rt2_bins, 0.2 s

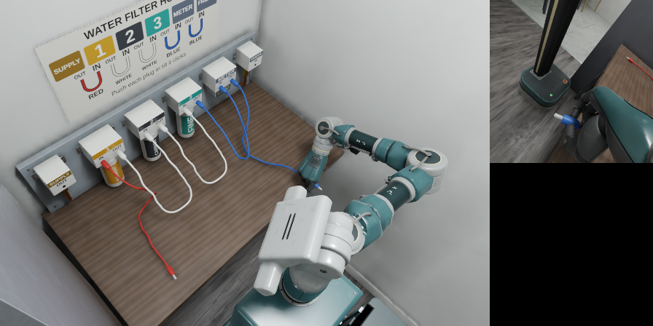R 251 -451 810, -11 -9 -99, -23 97 -6, 2, tips 17 35 106, 18 58 108, 7 45 63, -10 43 56, -22 42 51. Base. Camera 29 258 1916, 34 -45 -83, -71 -70 9

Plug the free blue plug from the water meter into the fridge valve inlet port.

0 143 118 138 111 121 166 255 128 128 128 128 128 128 128 128 128 128 128 128 128 128 128 128 128 128
